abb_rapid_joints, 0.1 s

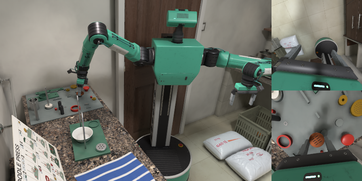R joints 133 38 100 123 91 37 -72, 82 -683 64, -1 -18 -98, -100 2 1, 55. L joints 84 68 -72 126 95 -101 58, 448 317 188, 0 0 -100, 0 -100 0, 110. Torso joints 686. Base. Camera 1448 -392 814, -88 8 -47, 7 100 3
T_ROB_R: MoveAbsJ [133.4,37.8,99.5,123.4,90.8,37.4,-71.9], vmax, fine, tool0;
T_ROB_R: g_MoveTo 54.7;
T_ROB_L: MoveAbsJ [84.1,68.1,-72.3,125.9,95.4,-101.1,58.1], vmax, fine, tool0;
T_ROB_L: g_MoveTo 110.0;
Set_torso [685.5];
Set_base [0.0,0.0,0.0];

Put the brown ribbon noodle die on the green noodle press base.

T_ROB_R: MoveAbsJ [132.7,31.8,104.9,126.0,90.7,34.4,-66.7], vmax, fine, tool0;
T_ROB_R: g_MoveTo 44.9;
T_ROB_L: MoveAbsJ [84.1,68.2,-72.3,125.9,95.5,-101.2,58.1], vmax, fine, tool0;
